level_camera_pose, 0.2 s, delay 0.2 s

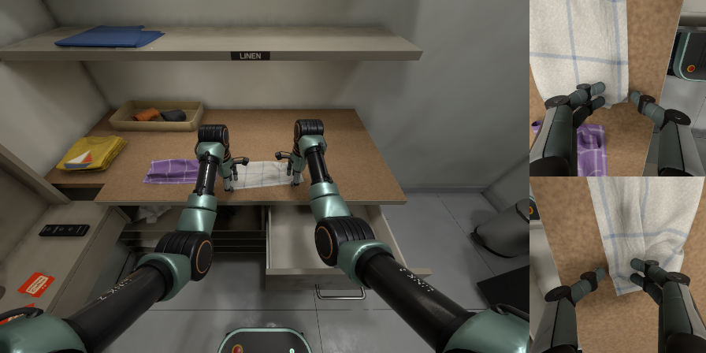R 107 581 512, -9 99 9, 1 -9 100, 34, tips 0 -26 145, 12 26 147, -12 25 147. L -124 581 486, 9 99 9, 1 9 -100, 35, tips 0 27 146, 12 -25 146, -12 -26 147. Base. Head 0 48. Camera 1402, 0 74 67, 100 0 0
R527645378491599509501491600034t500500500i500500500m500500500 L469645372509599509501509400035t500500500i500500500m500500500 B500500500 E500500

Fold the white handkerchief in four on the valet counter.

R527646378491599509501491600035i500501500 L469646372509599509501509400035t500499500i500501500m500500499
